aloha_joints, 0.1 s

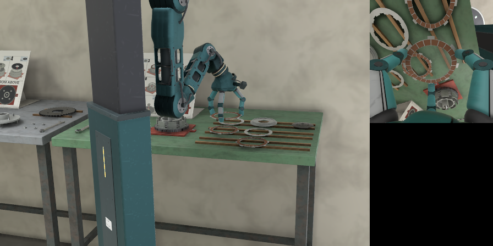R joints -25 -8 137 -27 -96 -148, 344 65 942, 1 -1 -100, -95 32 -1, 107, tips 0 -63 153, 53 31 152, -53 30 152. Torso joints 743. Base. Camera -745 -1385 1404, 51 82 -26, 84 -54 -3
[-0.435, -0.134, 2.384, -0.474, -1.682, -2.579, 0.73, 0.000, -0.063, 0.153, 0.053, 0.031, 0.152, -0.053, 0.030, 0.152, 0.743, 0.000, 0.000, 0.000]

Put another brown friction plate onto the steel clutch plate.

[-0.681, -0.136, 2.386, -0.526, -1.735, -2.485, 0.62, 0.000, -0.055, 0.153, 0.038, 0.022, 0.152, -0.038, 0.022, 0.152, 0.743, 0.000, 0.000, 0.000]
